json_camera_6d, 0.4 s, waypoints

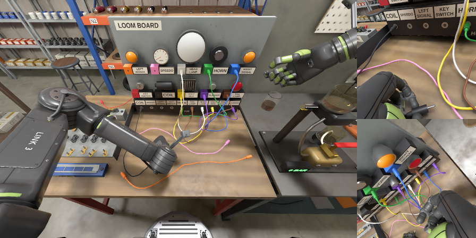R 262 -145 393, -96 15 23, 26 20 95, 11, tips 17 28 106, 18 65 108, 6 43 75, -10 41 66, -22 39 60. L -40 135 602, 31 44 84, 64 56 -53, 1, tips 17 -35 106, 19 -56 107, 7 -45 64, -10 -43 57, -22 -42 51. Base. Head 0 47. Camera 540, 0 -68 -73
{"right": {"position": [0.262, -0.145, 0.393], "rotation": [-0.099, -0.969, 0.228, 0.255, 0.196, 0.947], "gripper": 0.011, "thumb": [0.017, 0.028, 0.106], "index": [0.018, 0.065, 0.108], "middle": [0.006, 0.043, 0.075], "ring": [-0.010, 0.041, 0.066], "little": [-0.022, 0.039, 0.060]}, "left": {"position": [-0.040, 0.135, 0.602], "rotation": [0.704, -0.701, 0.111, 0.640, 0.558, -0.528], "gripper": 0.001, "thumb": [0.017, -0.035, 0.106], "index": [0.019, -0.056, 0.107], "middle": [0.007, -0.045, 0.064], "ring": [-0.010, -0.043, 0.057], "little": [-0.022, -0.042, 0.051]}, "base": [0.000, 0.000, 0.000], "head": [0.000, 0.822]}

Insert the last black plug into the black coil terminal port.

{"right": {"position": [0.262, -0.145, 0.393], "rotation": [-0.099, -0.969, 0.227, 0.256, 0.196, 0.947], "gripper": 0.011, "thumb": [0.017, 0.028, 0.106], "index": [0.018, 0.065, 0.108], "middle": [0.006, 0.044, 0.074], "ring": [-0.010, 0.041, 0.065], "little": [-0.022, 0.039, 0.059]}, "left": {"position": [-0.047, 0.085, 0.573], "rotation": [0.598, -0.794, 0.112, 0.707, 0.456, -0.540], "gripper": 0.000, "thumb": [0.018, -0.041, 0.103], "index": [0.020, -0.050, 0.104], "middle": [0.007, -0.045, 0.063], "ring": [-0.010, -0.043, 0.056], "little": [-0.021, -0.042, 0.052]}, "base": [0.000, 0.000, 0.000], "head": [0.002, 0.821]}
